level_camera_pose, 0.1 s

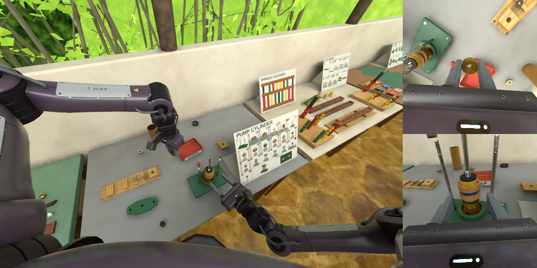R 76 602 256, -63 17 76, 77 0 64, 61. L -126 499 346, 0 100 1, -84 0 53, 29. Base. Camera 710, 0 74 67, 100 0 0
R519650314437517576577500564061 L469625337500600501416500553029 B500500500

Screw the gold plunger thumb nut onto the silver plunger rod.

L480620334500600500415500553018
